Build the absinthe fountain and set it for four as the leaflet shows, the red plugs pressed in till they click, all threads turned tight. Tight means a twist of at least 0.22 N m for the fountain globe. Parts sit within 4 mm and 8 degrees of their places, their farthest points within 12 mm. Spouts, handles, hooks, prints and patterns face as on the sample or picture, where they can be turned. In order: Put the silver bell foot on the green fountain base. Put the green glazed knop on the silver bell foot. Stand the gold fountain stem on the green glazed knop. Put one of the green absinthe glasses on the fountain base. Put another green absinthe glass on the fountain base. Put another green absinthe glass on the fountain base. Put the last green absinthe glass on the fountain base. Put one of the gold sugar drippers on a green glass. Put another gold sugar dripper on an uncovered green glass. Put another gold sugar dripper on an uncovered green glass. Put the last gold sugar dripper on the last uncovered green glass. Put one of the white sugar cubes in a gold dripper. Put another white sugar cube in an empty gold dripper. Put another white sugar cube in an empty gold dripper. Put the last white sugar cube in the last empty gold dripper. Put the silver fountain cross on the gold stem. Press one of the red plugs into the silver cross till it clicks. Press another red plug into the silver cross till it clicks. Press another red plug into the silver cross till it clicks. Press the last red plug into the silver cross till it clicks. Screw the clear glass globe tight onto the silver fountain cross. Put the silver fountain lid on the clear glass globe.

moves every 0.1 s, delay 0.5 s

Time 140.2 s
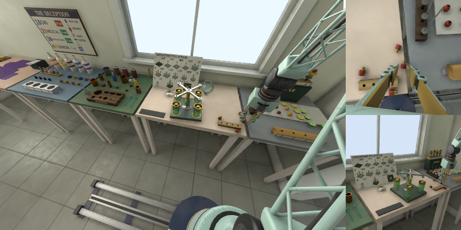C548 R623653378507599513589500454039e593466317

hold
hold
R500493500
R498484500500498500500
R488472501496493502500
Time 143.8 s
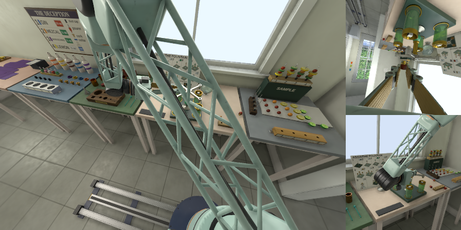C548 R502604397596518523476500597020e470493325

hold
hold
hold
R500505500500500499500
R500510500501500498500
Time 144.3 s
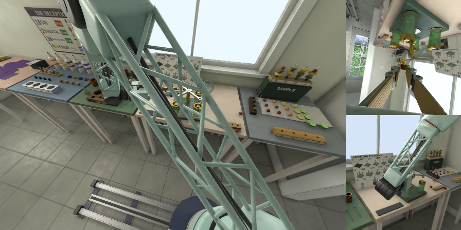C548 R499607397595515528471500596020e465497325

R500512501
R500511500
R499510499501500499500
R499508499502500498500
R499505499502500497500
hold
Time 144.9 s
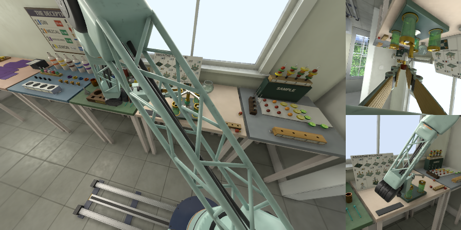C548 R499610397595513528471500596020e464499326

R500500500500500500500
hold
hold
hold
R498505499503500496500
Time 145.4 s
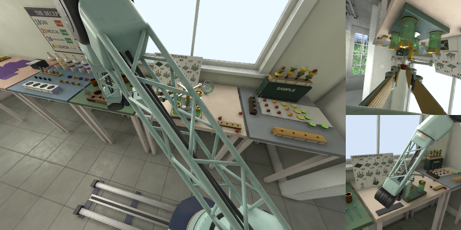C548 R499614397595509529471498596020e460505328

R497510498506500492500
R497514499506500491500
R499513499504500494500
R500512499502500497500
R500512499
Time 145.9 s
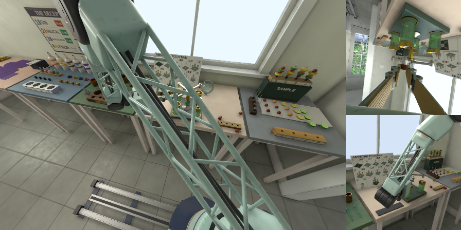C548 R499614397595509529471498596020e460505328

hold
hold
hold
R500501500496501506500
R500493500493501509500
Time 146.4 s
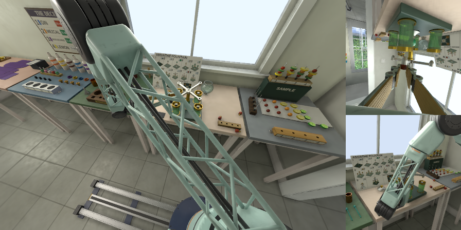C548 R498618397595494529470493595020e454517334

R501488501492500513500
R503486502492499512500
R502487502494500508500
R501490501497500504500
hold
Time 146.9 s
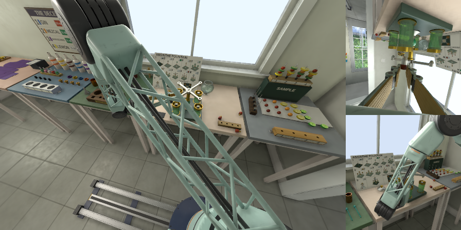C548 R498617396596497529471494596021e455517333

hold
R500499500501500498500
R500499500
hold
hold
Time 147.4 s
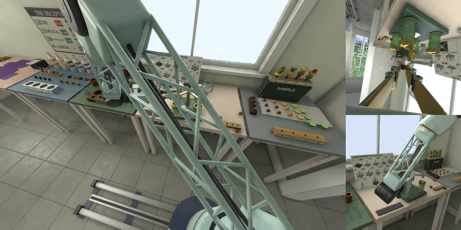C548 R499612397595515528472500596021e463501327

R500502500
R500505500500500500511
R500505500
hold
hold
hold
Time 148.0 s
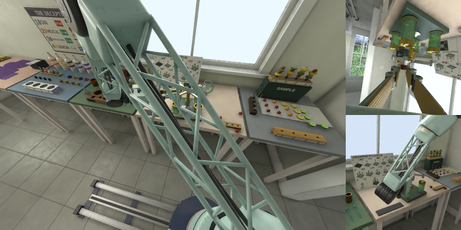C548 R499612397595513528471500596020e463501327

hold
R500493500
R502484500
R509471502499498502500
R518465506497496504500
R533471510495493508500
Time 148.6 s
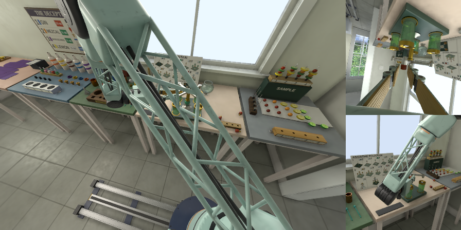C548 R499613397595513528471500596032e462502327

R543484515493490510497
R551494516492489511500
R552500515491489511500
R553506512490489511500
R553509507489488511500
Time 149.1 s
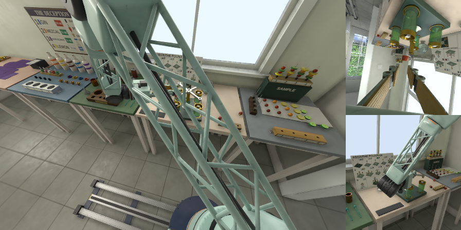C548 R503603398594516531469501595032e469492323

R552515501489489511500
R551520495490489510500
R547526490490490509500
R544528485490491508500
R541531482490493508500
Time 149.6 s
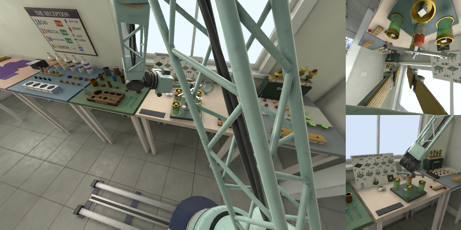C548 R528600406583537543452507587029e495471315

R540532479490493507500
R539532479490493506500
R539533479490494505500
R538535480491495505500
R535537481491495504500
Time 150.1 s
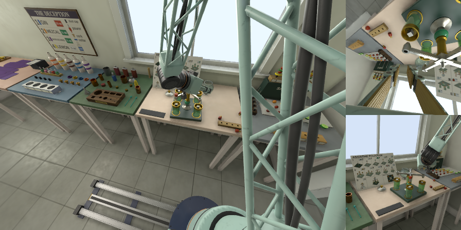C548 R553610403567556548435513575029e519460310

R527539486493496503500
R517539491495497502500
R508531496
R503521498
R500511499
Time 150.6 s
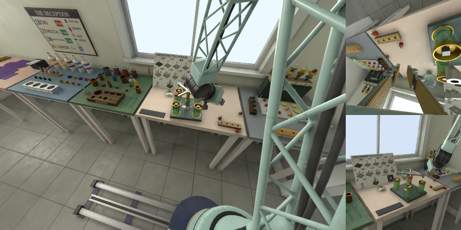C548 R574628393555570546425518564029e536458313

R500506500
R500503500
hold
R500500500
hold
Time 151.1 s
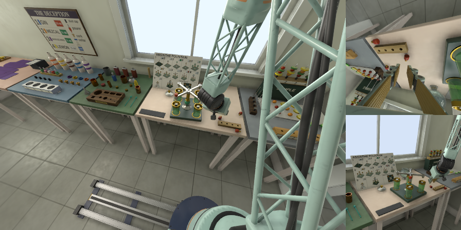C548 R582645388551575543421520558029e542466326

hold
hold
R500504500
R500509500
R500515500500501500500
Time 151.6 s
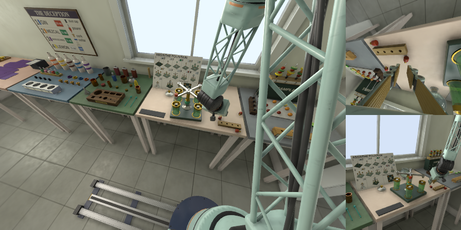C548 R582646388551575543421520559029e542468328

R500518500
R500517500
R500512499500500500471
R500506499
R500503500
hold
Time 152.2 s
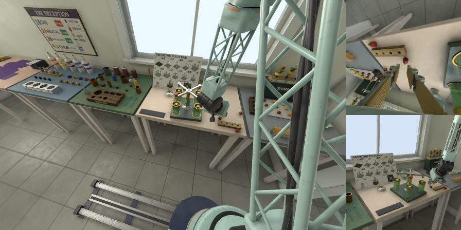C548 R582649388551575543422520559029e541470331

hold
hold
hold
R500494501
R499485501499501501500
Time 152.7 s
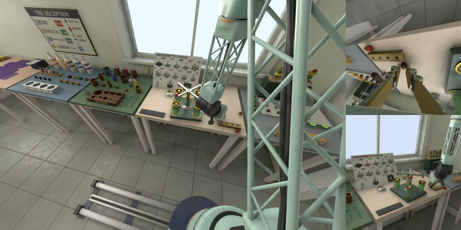C548 R582655388551575542422520559020e540475337

R497477502498504502500
R493474504496507504500
R491473506495509505500
R489475506495509505500
R489480507496509506500
R488483507496510506500
R489484507496510506500
